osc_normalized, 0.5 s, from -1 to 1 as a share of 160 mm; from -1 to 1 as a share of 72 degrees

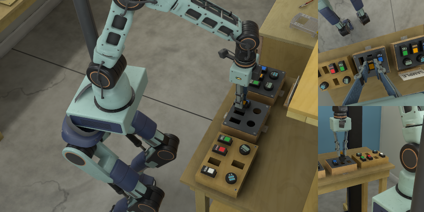R 477 49 112, 0 1 -100, 21 98 1, 21. Camera 549 -845 1165, -25 59 -77, 96 28 -9

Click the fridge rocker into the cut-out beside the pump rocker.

[-0.007, -0.003, -0.035, -0.004, 0.005, 0.006, 1.00]
